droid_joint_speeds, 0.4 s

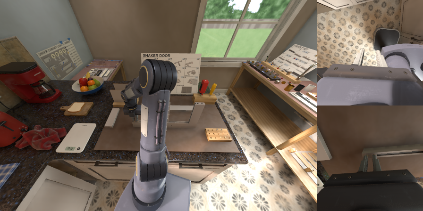R joints 62 6 18 113 -22 48 44, 278 -469 1008, 1 -2 -100, -97 -26 0, 14. L joints -9 -31 -15 127 -28 82 0, 199 331 1125, 0 0 -100, 0 -100 0, 36. Torso joints 577. Base. Head -73 45. Camera -8 -75 1594, 20 -68 -70, -96 -28 0

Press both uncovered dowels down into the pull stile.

[0.00, 0.01, 0.00, 0.01, -0.01, -0.02, 0.01, 0.87, 0.00, 0.00, 0.00, 0.00, 0.00, 0.00, 0.00, 0.67, 0.000, 0.000, 0.000, 0.000, 0.00, 0.00]
